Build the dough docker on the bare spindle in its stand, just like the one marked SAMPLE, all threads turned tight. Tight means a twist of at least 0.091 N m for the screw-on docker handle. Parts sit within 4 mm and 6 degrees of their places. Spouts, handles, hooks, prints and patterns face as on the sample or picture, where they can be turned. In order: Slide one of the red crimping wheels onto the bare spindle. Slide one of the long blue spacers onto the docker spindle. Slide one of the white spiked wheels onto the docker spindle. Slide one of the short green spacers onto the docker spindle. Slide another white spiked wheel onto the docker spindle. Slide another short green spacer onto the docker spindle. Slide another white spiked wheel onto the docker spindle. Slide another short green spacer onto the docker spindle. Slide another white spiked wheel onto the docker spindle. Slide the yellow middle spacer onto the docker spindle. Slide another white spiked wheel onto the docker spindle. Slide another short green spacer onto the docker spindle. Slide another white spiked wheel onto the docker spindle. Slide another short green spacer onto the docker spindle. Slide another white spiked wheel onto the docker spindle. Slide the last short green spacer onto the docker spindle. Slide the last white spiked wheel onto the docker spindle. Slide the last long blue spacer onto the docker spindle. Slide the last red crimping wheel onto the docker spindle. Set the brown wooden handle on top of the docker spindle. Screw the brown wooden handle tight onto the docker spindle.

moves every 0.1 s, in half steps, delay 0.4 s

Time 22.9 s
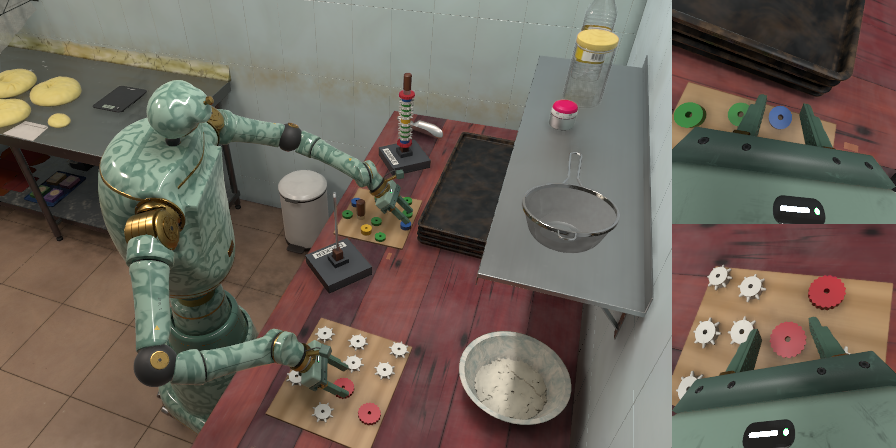C542 R492821457571571499498500400067e390758432 L551817615568571480472500404047e451762658

hold
L499498502
hold
hold
L500500500
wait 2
R499504502 L500498500
R499508502
R497512501
R496512499
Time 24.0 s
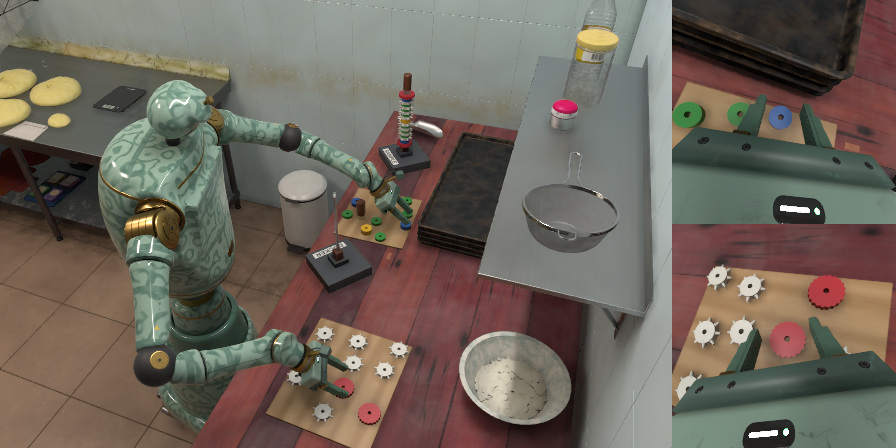C542 R492821457571571499498500400067e390758432 L551818615568571480472500404047e451762658

R497512501
R497510501
R499510502
R500512500
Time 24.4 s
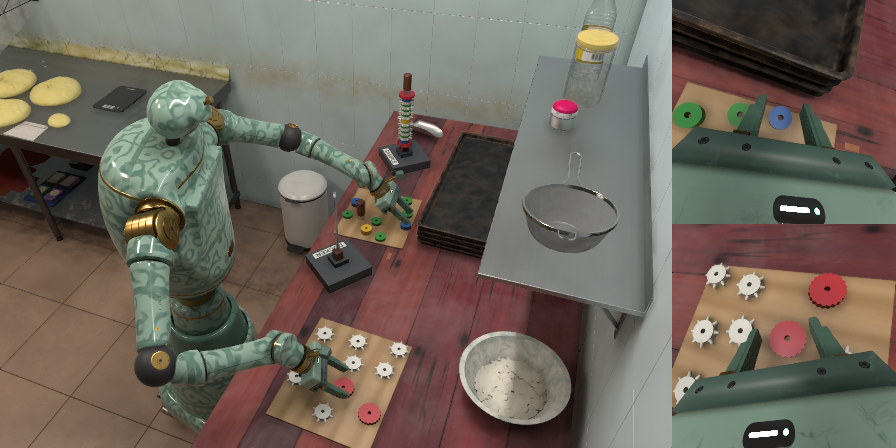C542 R492822457571571499498500400067e390759432 L551818615568571480472500404047e451762658

R500512500
R498508499
hold
hold
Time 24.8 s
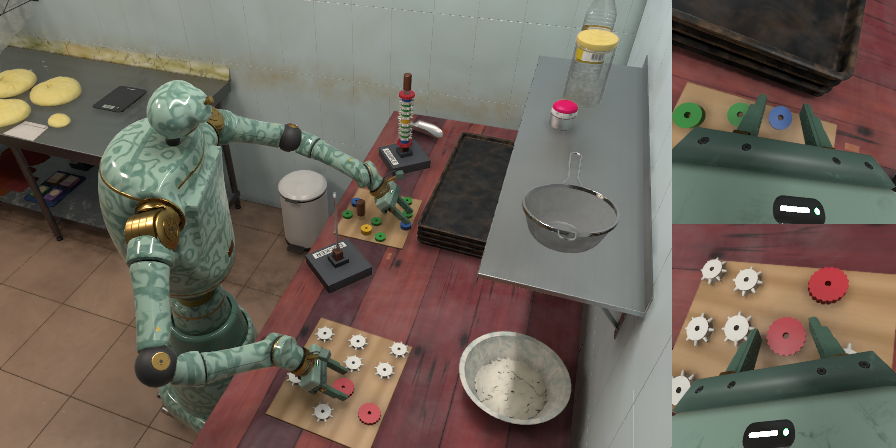C542 R491825457571571499498500400067e390761433 L551818615568571480472500404047e451762658

hold
hold
hold
hold
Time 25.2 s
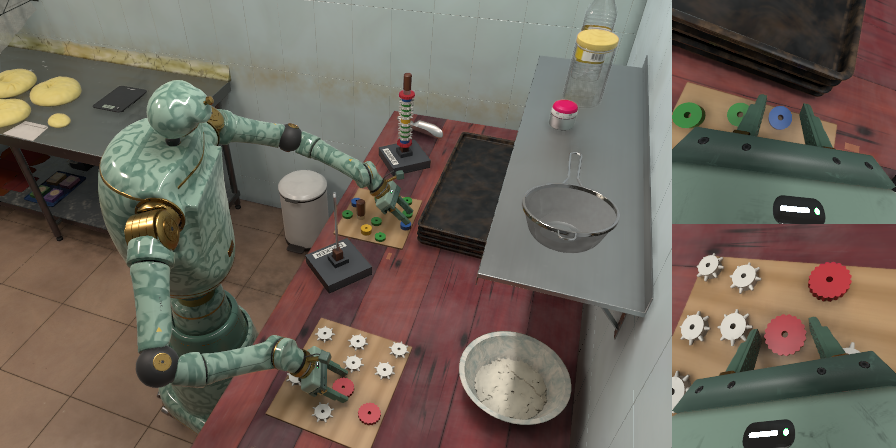C542 R491827457571571499498500400067e390761433 L551818615568571480472500404047e451762658

hold
R500498500498500499484
hold
R499498502500500500500
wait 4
Re511484495
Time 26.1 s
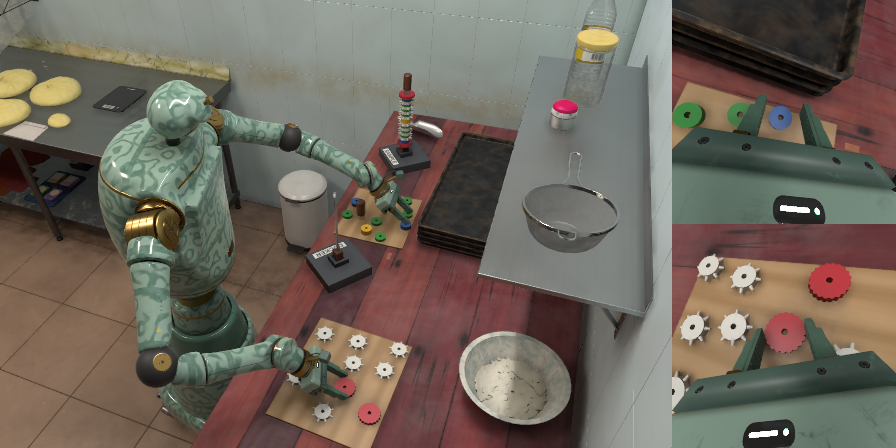C542 R491826457571571498498500400055e390762433 L551818615568571480472500404047e451762658

R501500503e520470489
Re524464487
Re522468489
Re521468490
R499498502e522470493
R500498500500498500500e523470494
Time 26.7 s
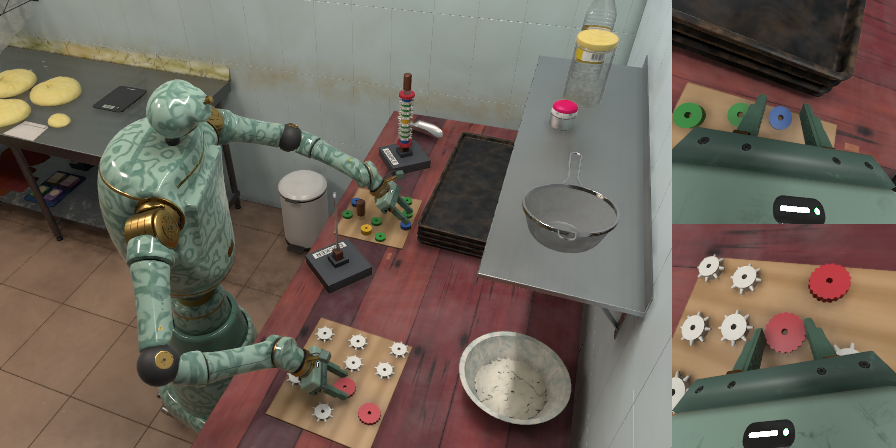C542 R491826457571570498498500400055e392759432 L551817615568571480472500404047e451762657

Re522472496
Re522472496
R499498502e523474499
Re523474499
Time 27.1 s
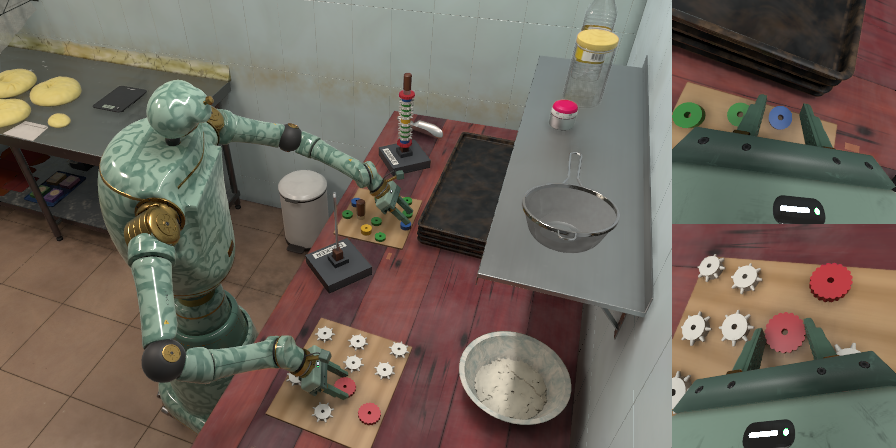C542 R491827457571571498497500400055e397752430 L551818615568571480472500404047e451762657

R499488502
R498472503
R497450518499502502500e497472493
R494434540500504500500e503470495
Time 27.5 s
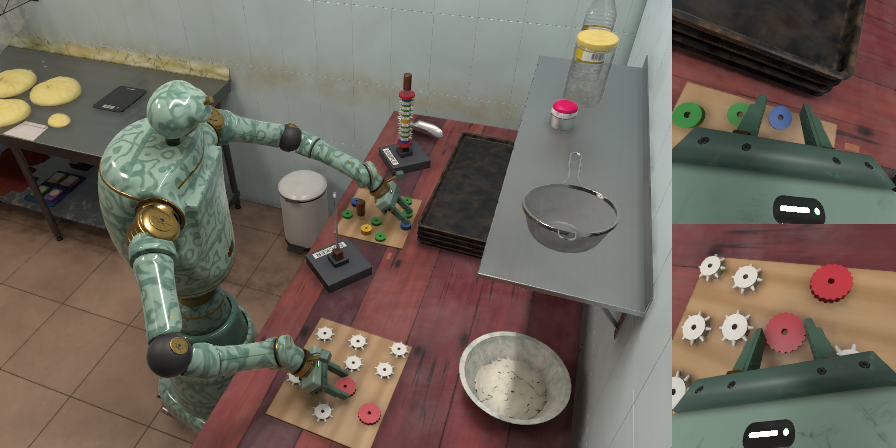C542 R491826457571570499498500400055e402745429 L551817615568571480472500404047e451762657

R493430566500506500500e512482501
R491440586500510500500
R490450602500512500500
R489462611500512500500
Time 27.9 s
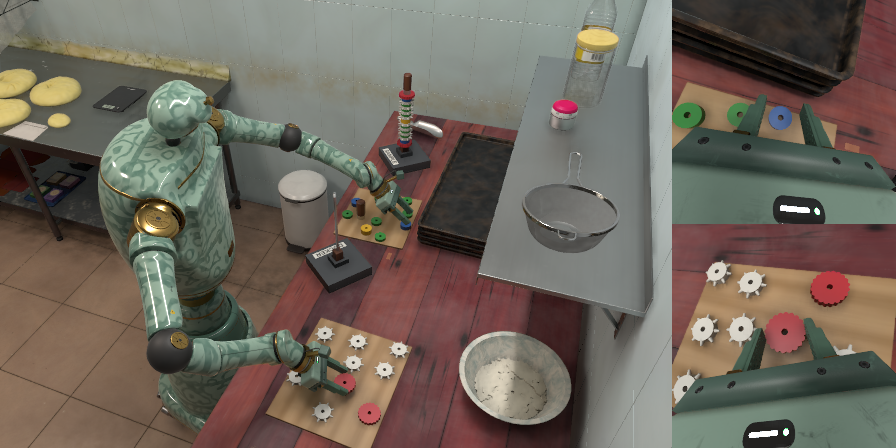C542 R491821458571571498497500400055e402741428 L551817615568571480472500404047e451762658

R488470613500512500500
R488474613500512500500
R488474613500512500500e587536565
R486476612500512500500e587536577
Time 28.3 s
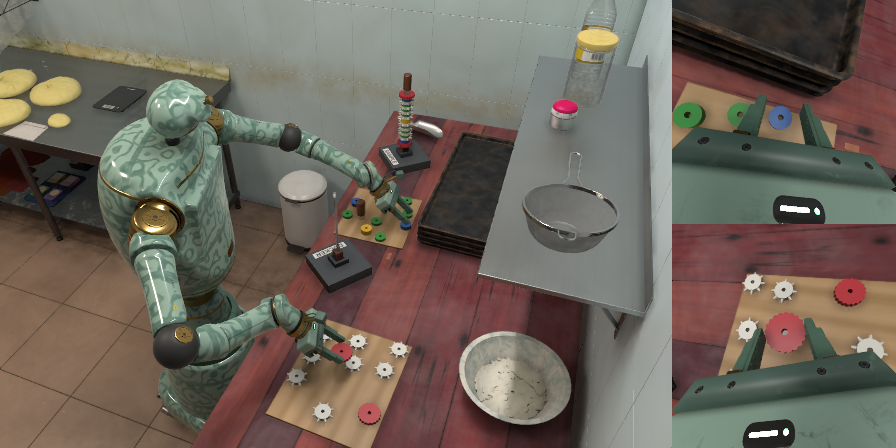C542 R489809475570571494491500400055e407740430 L551818615568571480472500404047e451762657

R486474612500510500500e584536590
R483474612500510500500e577536599
R481472611500510500500e571530608
R480470610498508499500e567516614
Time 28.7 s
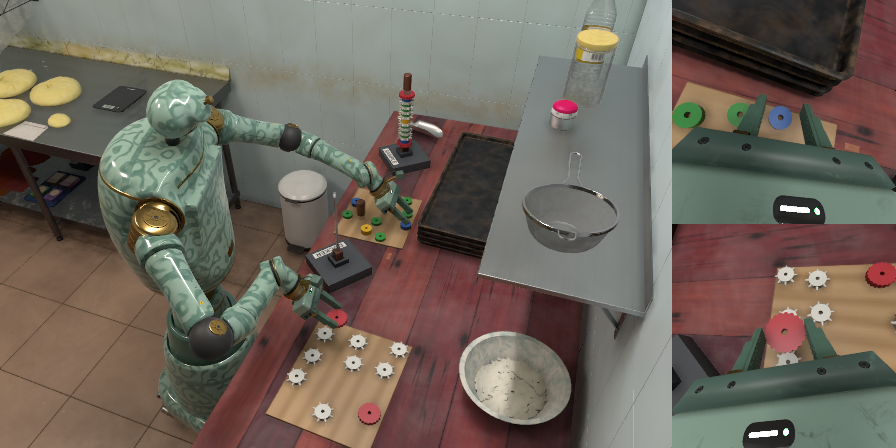C542 R487803501569571487481500402055e428749445 L551818615568571480472500404047e451762657

R478466609498506499500e559508619
R475462609500504500500e552494618
R474458608e556452619
R472452607501498498500e556402619
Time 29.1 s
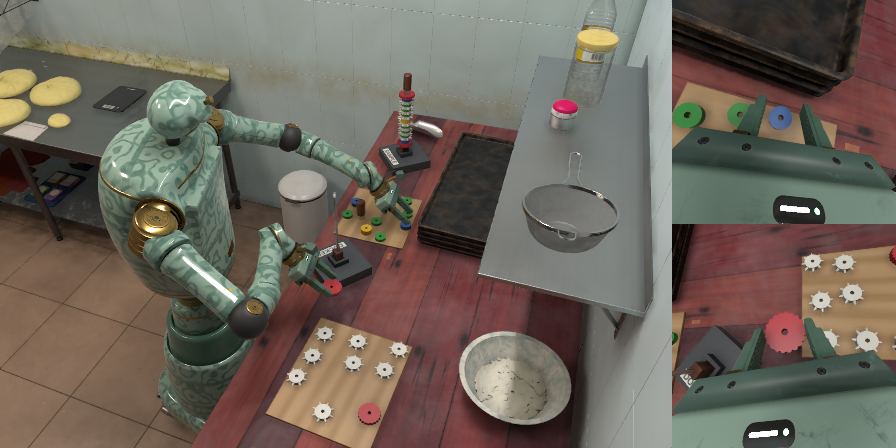C542 R484798522568571483475500403055e440755460 L551817615568571480472500404047e451762657

R476446602500496500500e544382616
R479440600502492501500e524388606
R483436598501488503500e509414589
R490428595500484500500
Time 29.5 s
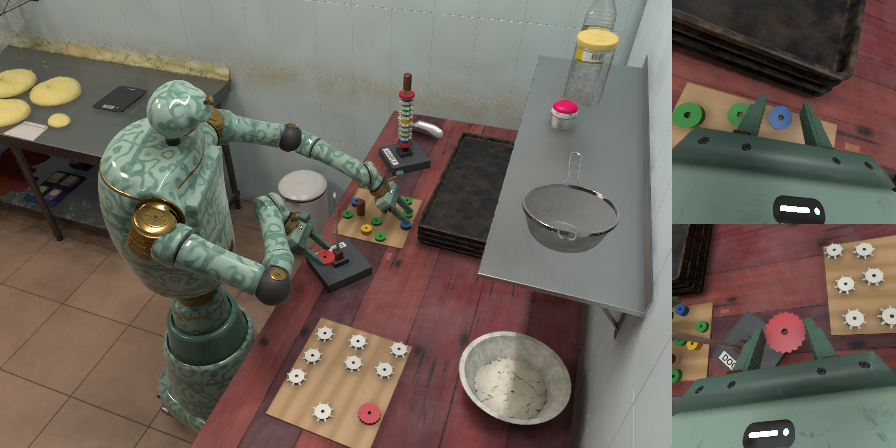C542 R480791545568571480472500404055e452752485 L551818615568571480472500404047e451762658

R496422590500480500500
R501416586500476500500
R506414582501474498500
R511414578501474498500e490496542
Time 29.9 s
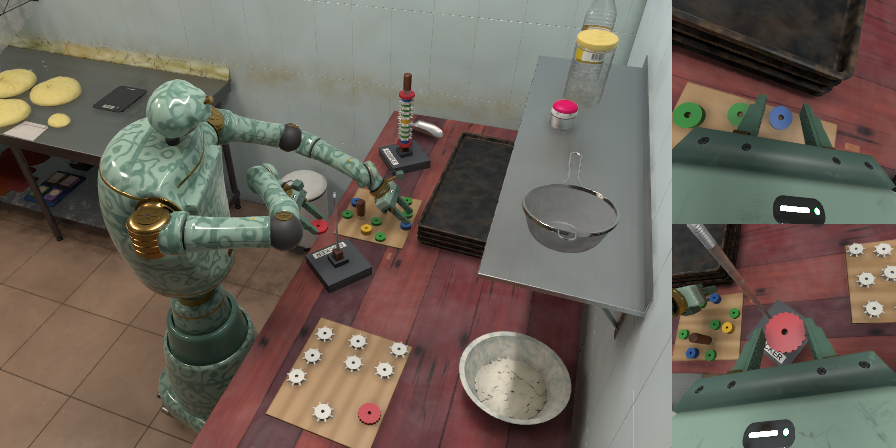C542 R476779566569570484477500403055e458729507 L551818615568571480472500404047e451762657

R515420566501476498500e492492533
R514430551501480498500e494478520
R514446532501484498500e496480509
R513464514501488498500e501494496
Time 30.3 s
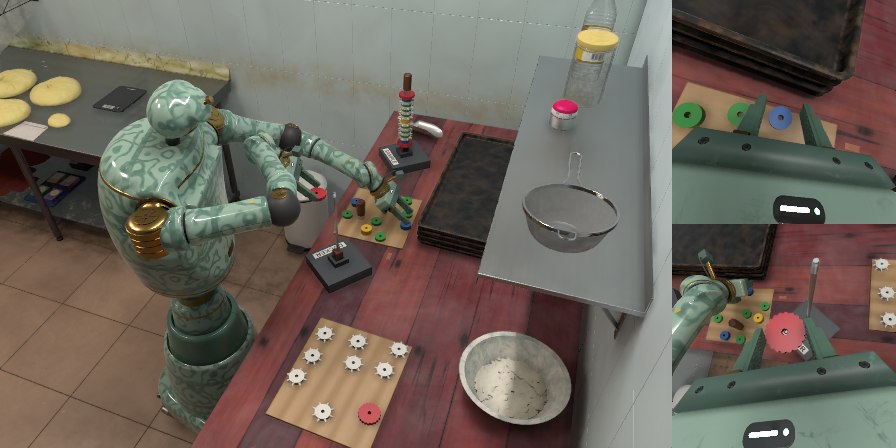C542 R476762584570571494493499400055e457723519 L551818615568571480472500404047e451762657

R509480501
R504492498500498500500
hold
hold
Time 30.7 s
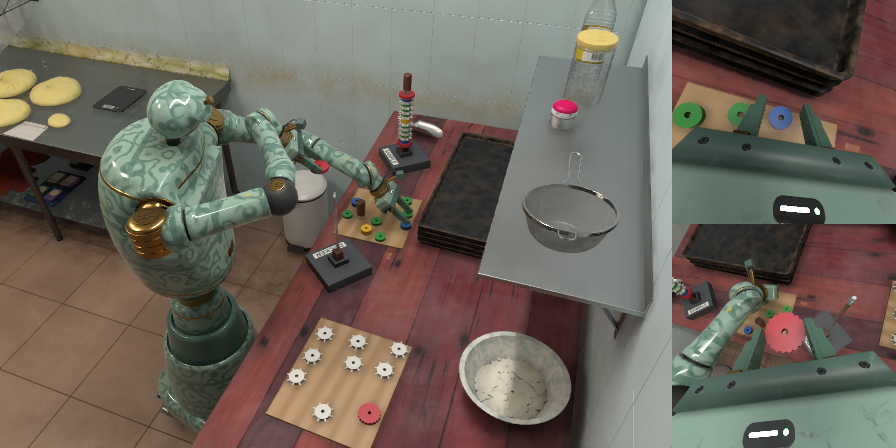C542 R480748596570571505507499400055e455719524 L551818615568571480472500404047e451762658

hold
hold
hold
hold
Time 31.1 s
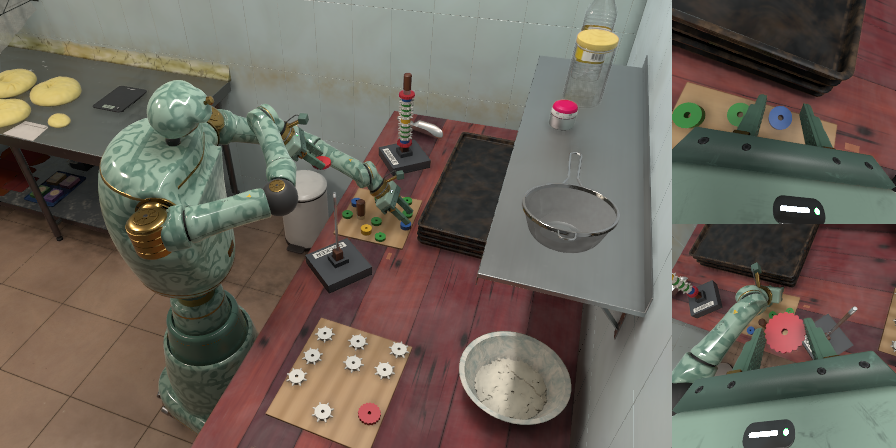C542 R481745596570571507510499401055e455719523 L551818615568571480472500404047e451762658

R498500499
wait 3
R497500486503500499500
R496502471504500498500
R497506452507500497500
R496508439508500498500
R496508439508500498500
R496506449506500499500
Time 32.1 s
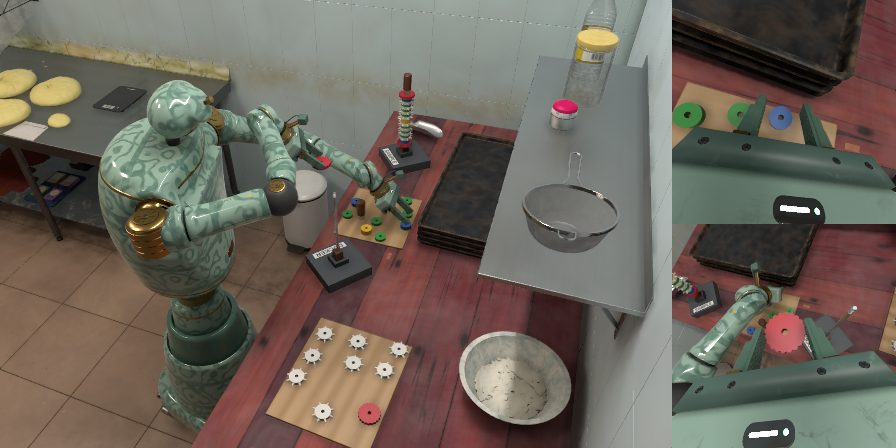C542 R481745595570571507510500401055e456719522 L551818615568571480472500404047e451762658

R498504464503500499500
R498502479e502510477
R498500489
R498500496
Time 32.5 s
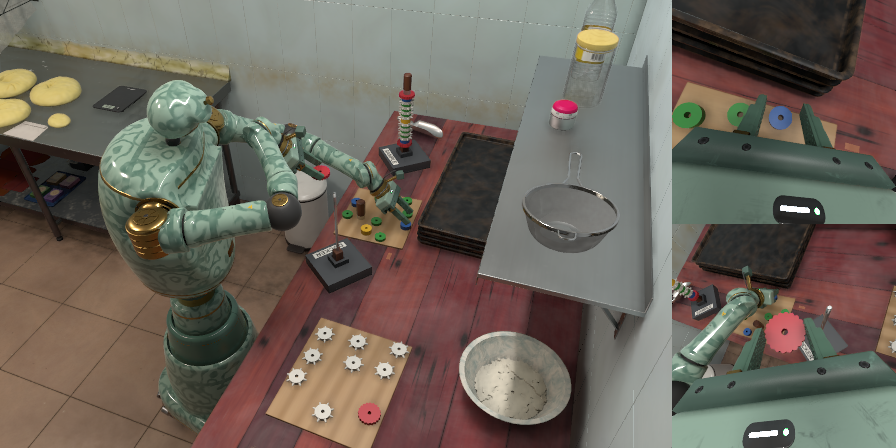C542 R480747584572569512511506401055e458721509 L551818615568571480472500404047e451762658

hold
hold
R510498490
R520498478503500499500
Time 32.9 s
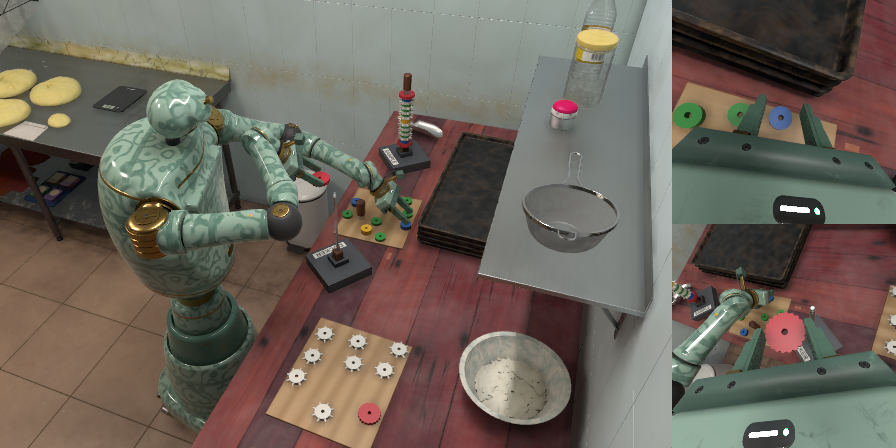C542 R479748579572568513511507401055e459722504 L551818615568571480472500404047e451762657

R534498465
R541498458
R539500461
R528500471
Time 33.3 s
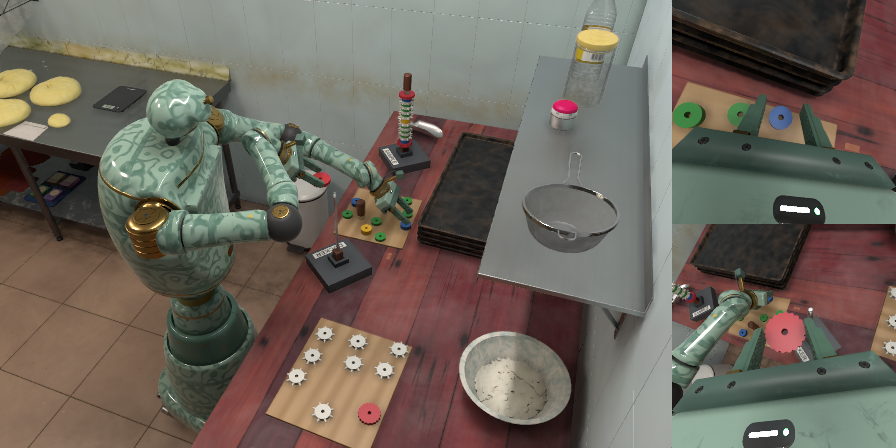C542 R481748577572568512511507401055e459723503 L551818615568571480472500404047e451762657

R515504486
R503508495
R500508500
hold
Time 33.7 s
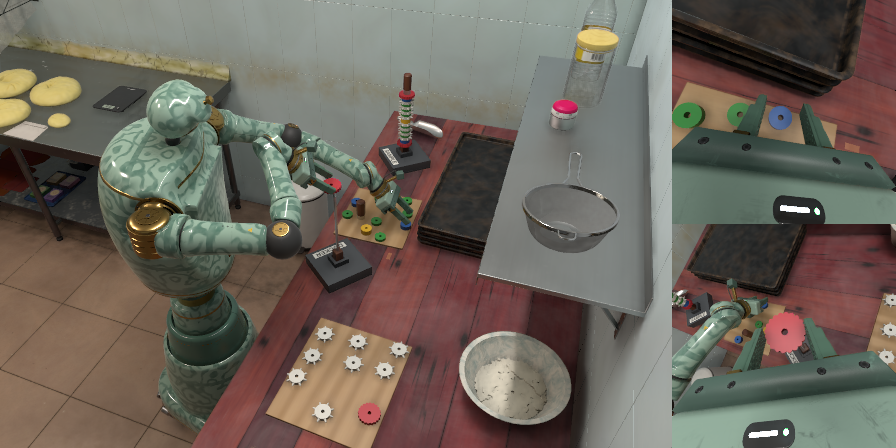C542 R488748570572568513511508401055e458728494 L551818615568571480472500404047e451762657

hold
hold
hold
R497498501
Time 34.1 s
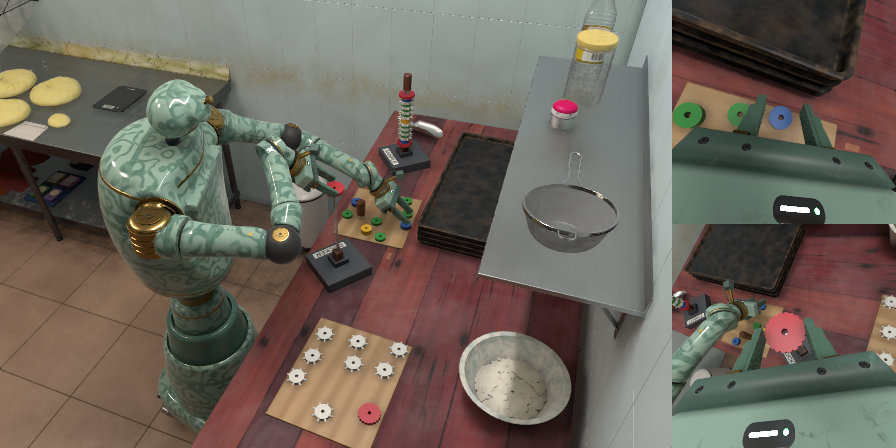C542 R490749568572568513511508401055e458730492 L551818615568571480472500404047e451762657

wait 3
L497502501
R499500502 L497506501
R499502502 L496508499
R498504499 L496510499
R498504499 L496510499
R498504499 L494512501
R498504499 L494510501
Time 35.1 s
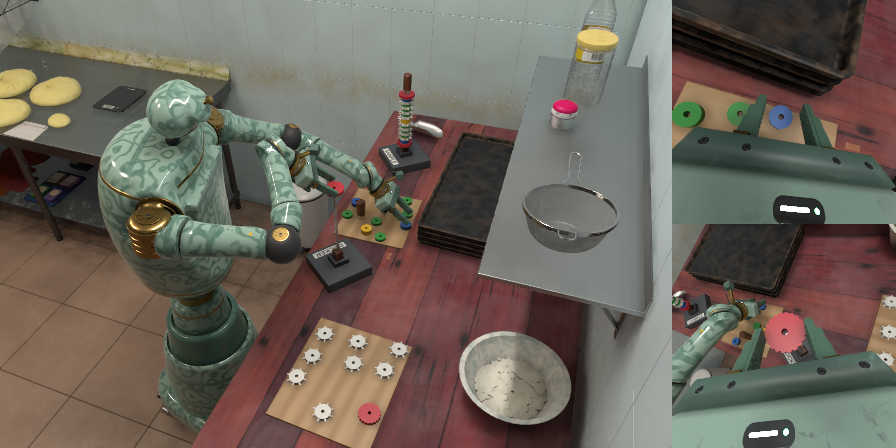C542 R490749569572568513511508401055e458730493 L551818615568571480472500404047e451762657

R498504499e499510504 L494510501
R498506499 L498510499
R498506499 L498512499
R498506499 L500510500
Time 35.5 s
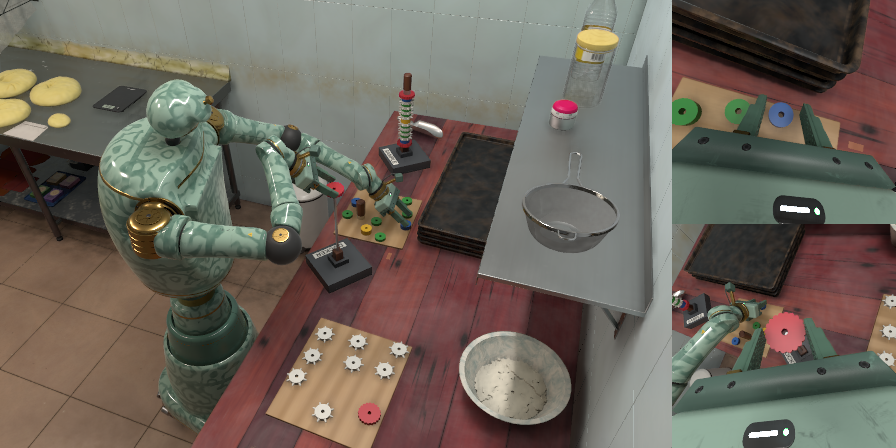C542 R490750568572568513511508401055e458730492 L550821615568571480472500404047e450763657

R498506499 L499510502
R498508499 L500510500
R499508497 L498508499
R499508497
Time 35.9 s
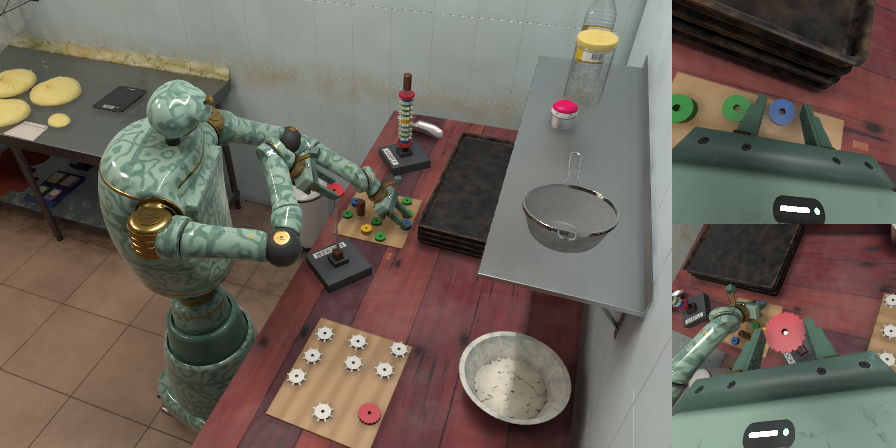C542 R490751568572568513511508401055e458732492 L550823615568571480471500404047e450764657

R498510499
R498512499
R498512499
R498508499
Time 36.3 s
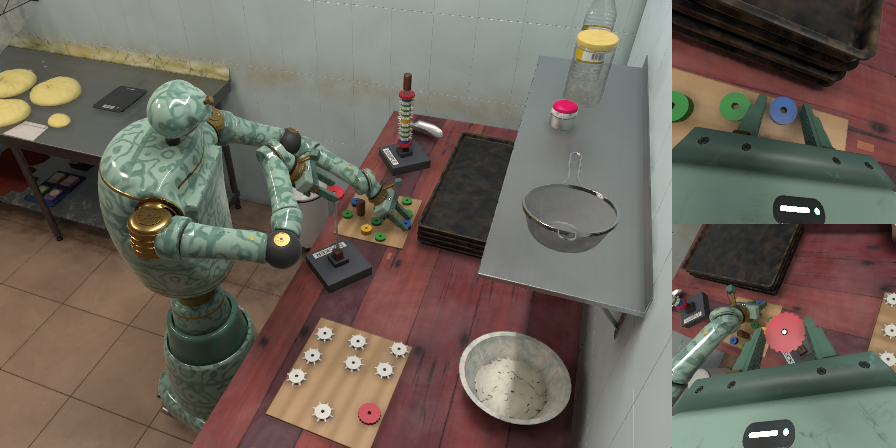C542 R489753568572568513511508401055e458734492 L550825615568571480472500404047e450765656

R498504499
hold
hold
R499502502498502499500 L500500500500500500483
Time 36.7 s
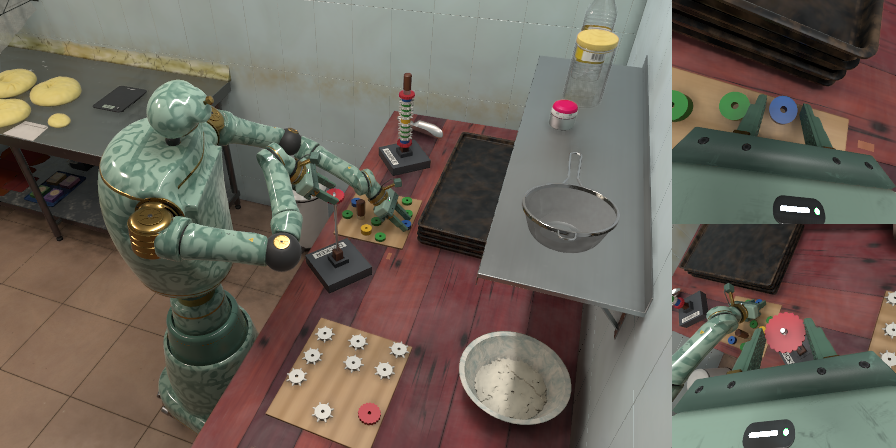C542 R489756568572568513511508401055e457736491 L550825615568571480472500404047e450765656

R499512502494502501500
R499526504491500503500
R499548504489500505500
R499568504491500503500
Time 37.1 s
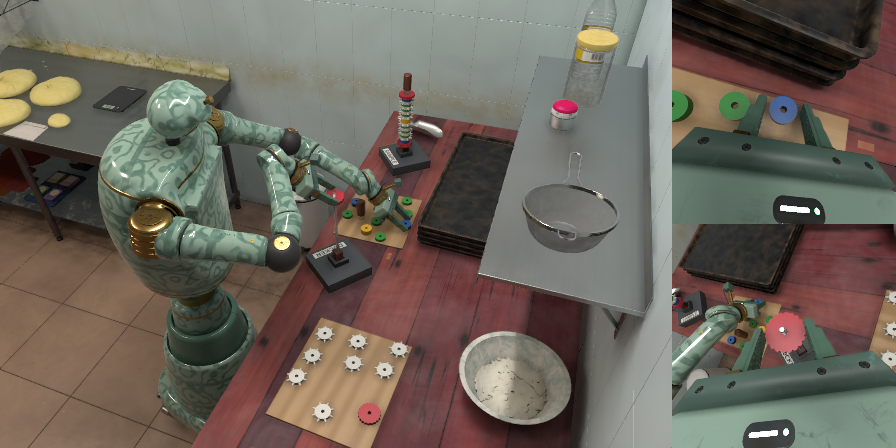C542 R489756568572568513511508401055e457736491 L550825615568571480472500404047e450765656

R499588502
R500598500e483570496
R500604500
R500604500
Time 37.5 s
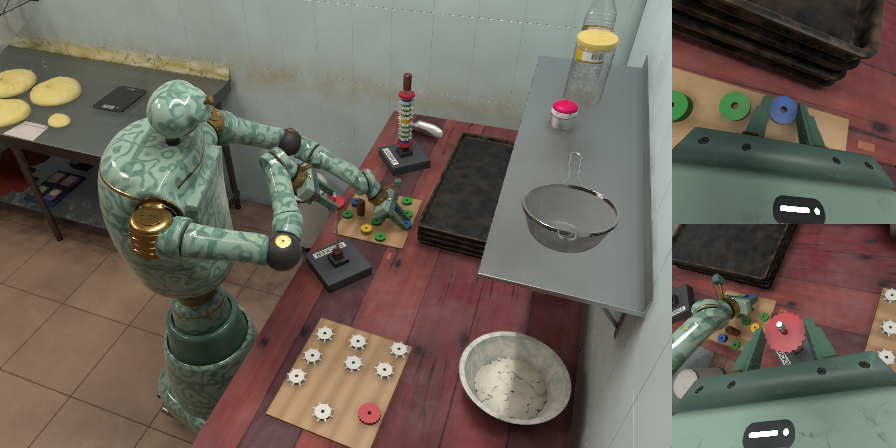C542 R490764568570570508510502401055e457737494 L550826615568571480472500404034e450765655

R497598501
R497590501
R497572501
R498554499
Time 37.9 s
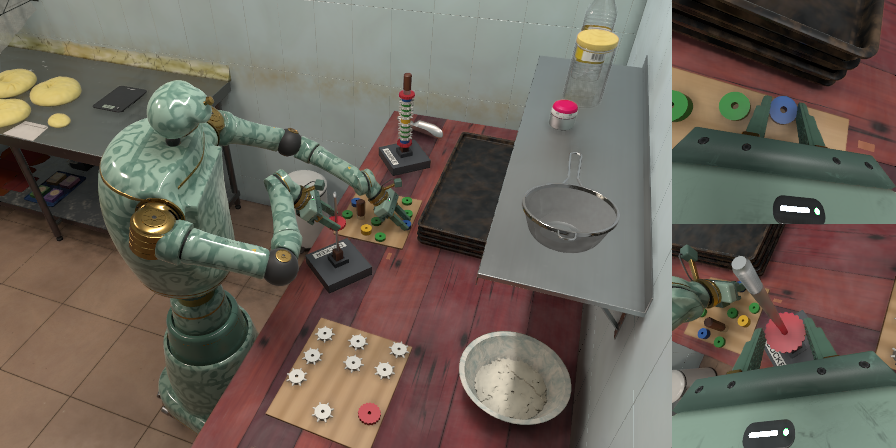C542 R490787569570571507510500400055e453753493 L550826615568571480472500404034e450765656

R498534499
R500518500
R499508502
hold
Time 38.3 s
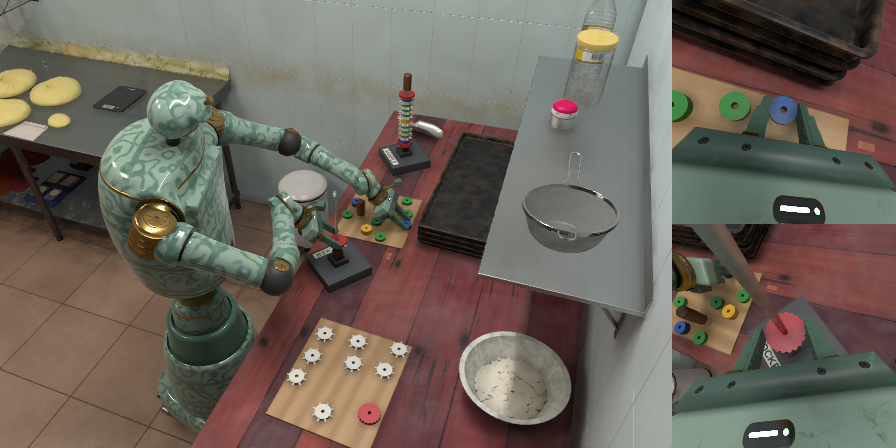C542 R490803569570571507510500400055e450760493 L550826615568571480472500404034e450765656

hold
hold
R498500499
R499506497
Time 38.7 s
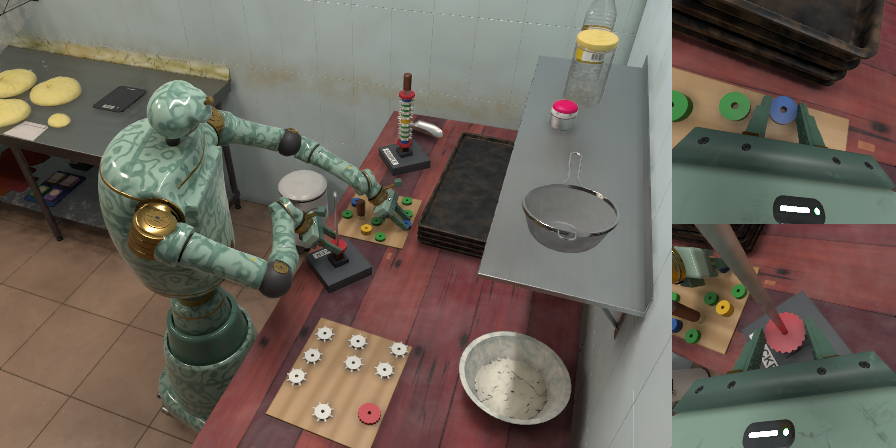C542 R490806569570571507510500401055e450761493 L550826615568571480472500404034e450765656

R499510497
R500510500
R499510502
R500512500
R498512499
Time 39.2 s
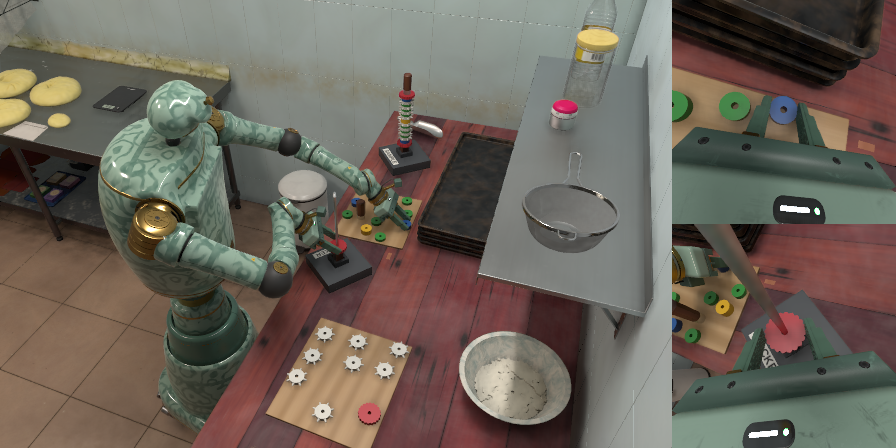C542 R490807568570571507510500401055e450761493 L550826615568571480472500404034e450765656

R498498499
hold
hold
R500500500
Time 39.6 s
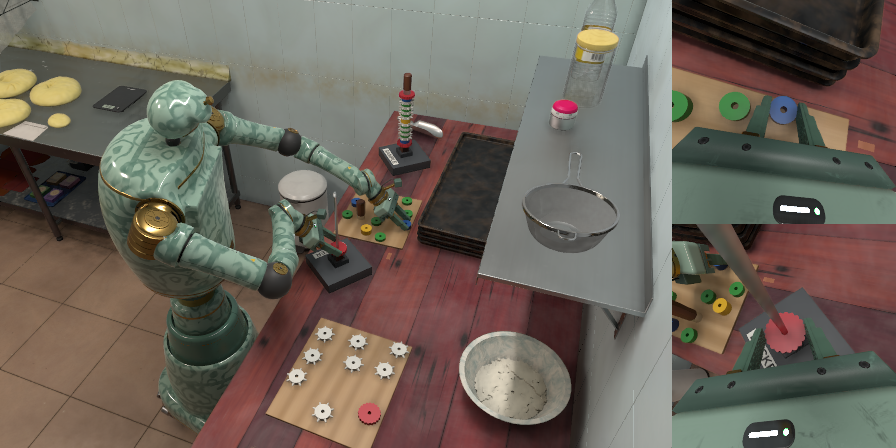C542 R490809569571570507510500401055e449762494 L550826615568571480472500404034e450765656

hold
hold
R498498499500500500512
hold
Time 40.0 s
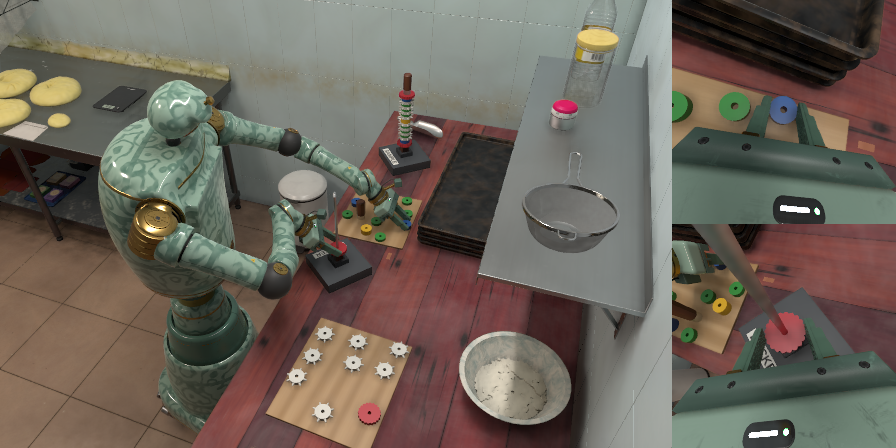C542 R490808568570571507510500401055e449762493 L550826615568571480472500404034e450765656

hold
R500500500
hold
hold
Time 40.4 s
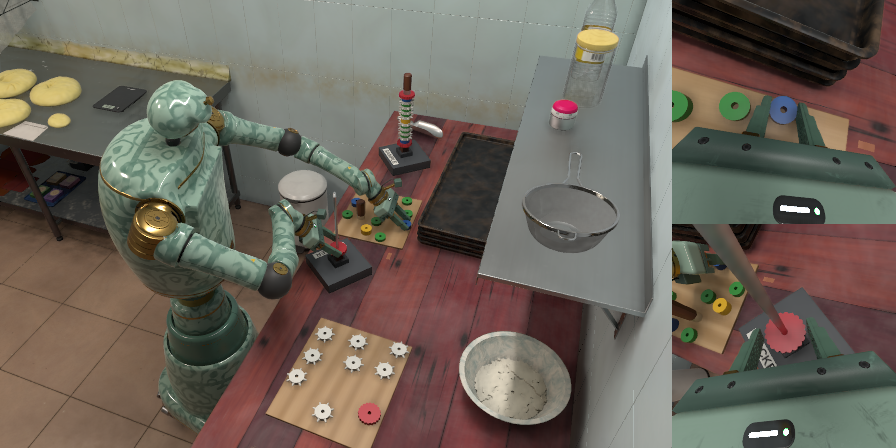C542 R490808568570571507510500401067e449762493 L550826615568571480472500404034e450765656

R486486495 L498482499
R473472483500498500500 L497462498
R464468458 L492436497500502500500
R464476429500498500500 L485420494500504500500
R481488404498498499500 L474410489500506500500
R506500390498498499500 L463406484500508500500
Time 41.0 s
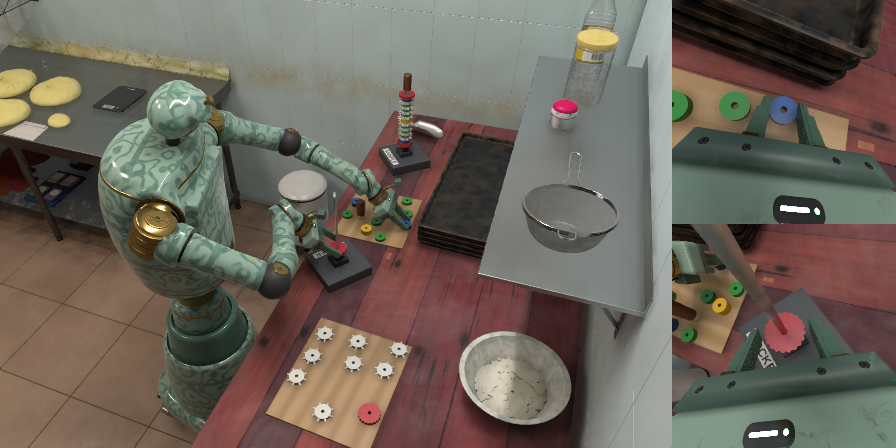C542 R488807568570571507510500401067e449761491 L550823615568571480472500404034e450764657

R531508388 L450408480499510502500
R550512393500502500496 L444412479499512502500
R565512399 L440414478499514502500
R572512404500504500500 L438416477500514500500
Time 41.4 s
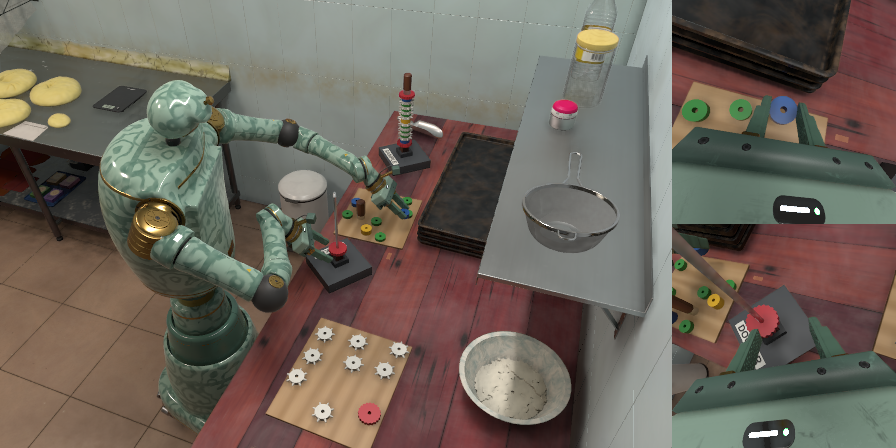C542 R482803555570571509512500401067e447760479 L547810614567571479469500405034e449759663

R575512406500504500500 L438416474500514500500
R574512407500504500500 L438416474499514502500
R575512409500504500500 L438416474499514502500
R574512410500504500500 L439416475499514502500
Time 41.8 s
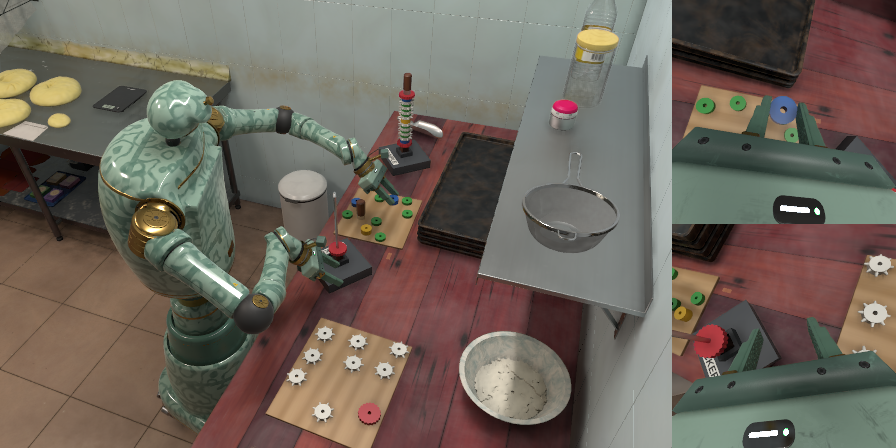C542 R491805533570571508511500401063e440753459 L536791609565571473462500408034e445752672

R575514409498504499500 L439416475500514500500
R574516410498506499500 L438416474499514502500
R571526415500506500500 L438416474499514502500
R565534423 L442420475499512502500
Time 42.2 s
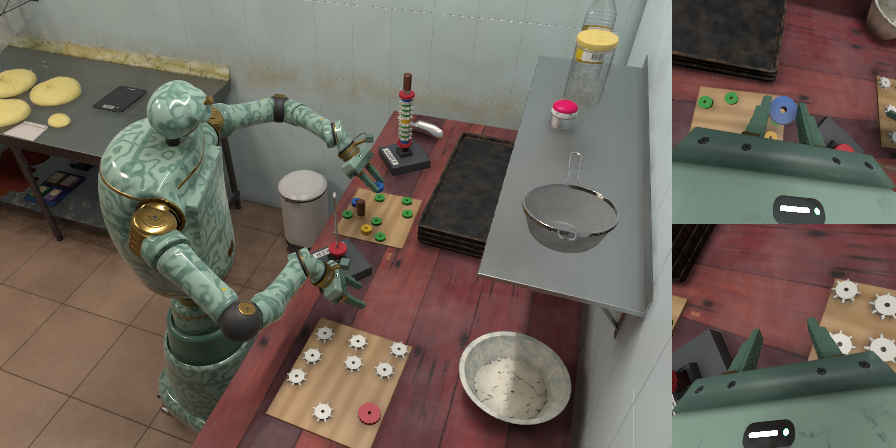C542 R509808511570571506508500400063e434747449 L521772604562570466452500412034e442742679

R550546442500502500500 L451436473502510501500
R531550463 L461452473502508501500
R514544483 L471470475500506500500
R503532495 L482484480
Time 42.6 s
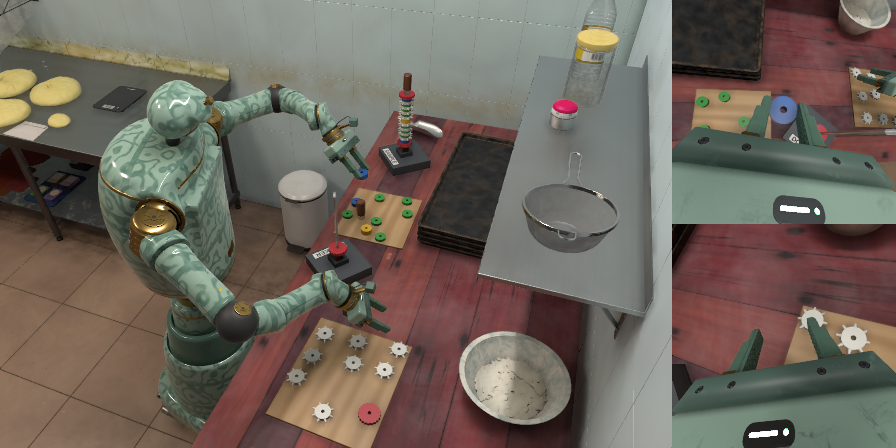C542 R524813493571571503504500400063e435746449 L508755599559571460444500417034e442735681

R499516502 L491492489
hold
hold
hold
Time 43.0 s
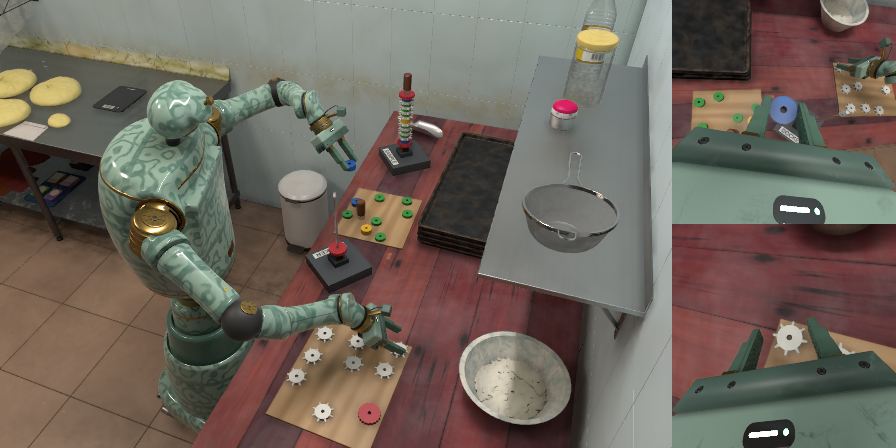C542 R530822485571570503504500400063e436749453 L501746594557571458440500420034e444731680

L488500489497500501500
L475502476
L458502459496500502500
L448502449494502501500
L448502449494502501500
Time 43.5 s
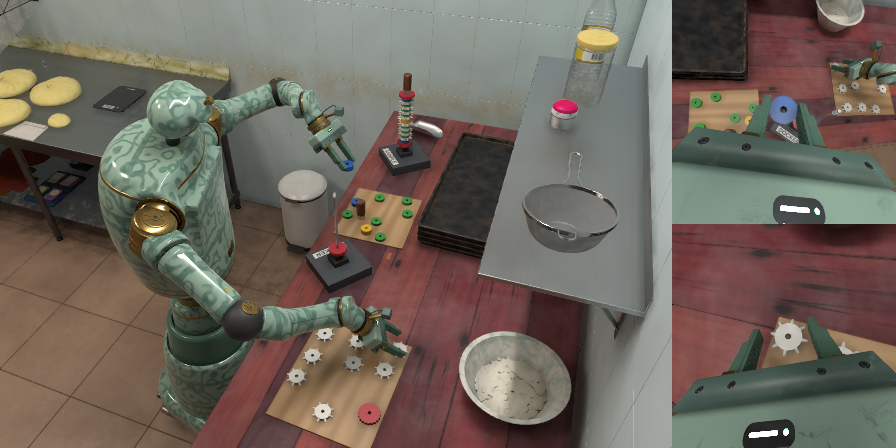C542 R530823485571570503504500400063e436750453 L500746593557571458440500420034e445731679

L456502458496500502500
L468502468496500502500
L479500478
hold
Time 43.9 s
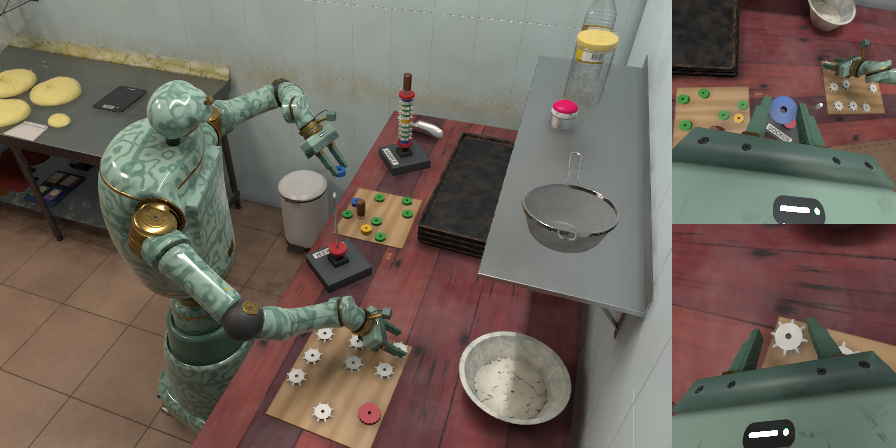C542 R530823485571570503504500400063e436750453 L493746585556570456440497420034e447731677

hold
hold
L507498483
L516496467
